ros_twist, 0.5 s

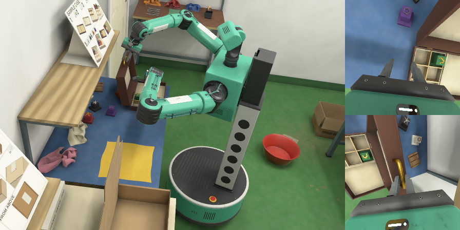R 653 97 1031, 33 11 -94, 89 29 35, 16. L 463 256 878, 29 9 -95, 31 -95 1, 50. Base. Camera -142 1690 2007, 22 -76 -61, -92 -36 13

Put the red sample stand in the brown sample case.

right_twist: {linear: {x: 0.000, y: 0.000, z: 0.000}, angular: {x: 0.00, y: 0.00, z: 0.00}}
right_gripper: {position: 0.016}
left_twist: {linear: {x: 0.024, y: 0.134, z: -0.007}, angular: {x: -0.01, y: 0.04, z: 0.00}}
left_gripper: {position: 0.050}
cmd_vel: {linear: {x: 0.000, y: 0.000}, angular: {z: 0.000}}
